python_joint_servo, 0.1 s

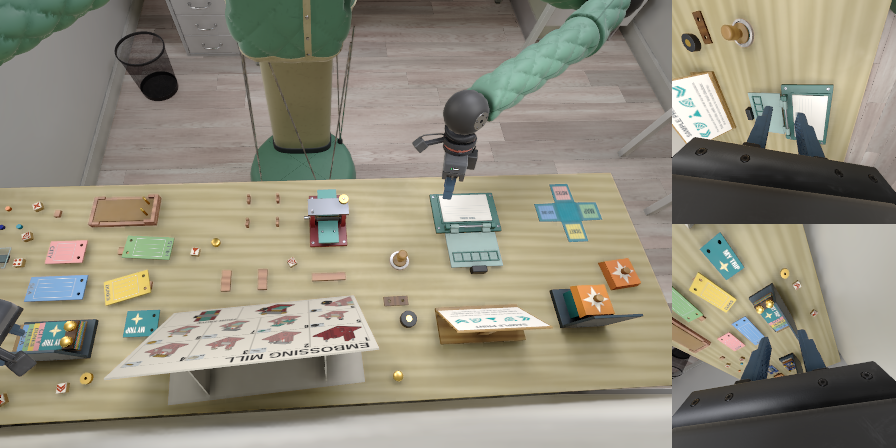R joints 88 47 -85 77 -108 102 -47, 925 -468 1059, -1 -30 -95, 96 -26 7, 38. L joints 72 78 -83 135 -118 79 -48, 584 382 954, 30 7 -95, -91 32 -26, 32. Torso joints 697. Base. Camera 1026 57 1722, -42 5 -91, 5 100 4
right.servo_j([1.538, 0.828, -1.482, 1.336, -1.879, 1.773, -0.829])
right.gripper.move(0.038)
left.servo_j([1.249, 1.361, -1.441, 2.356, -2.060, 1.386, -0.843])
left.gripper.move(0.032)
torso.move(0.697)
base.move(0.000, 0.000, 0.000)

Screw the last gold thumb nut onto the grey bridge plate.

right.servo_j([1.507, 0.760, -1.525, 1.211, -1.916, 1.722, -1.009])
left.servo_j([1.250, 1.360, -1.441, 2.358, -2.061, 1.389, -0.843])
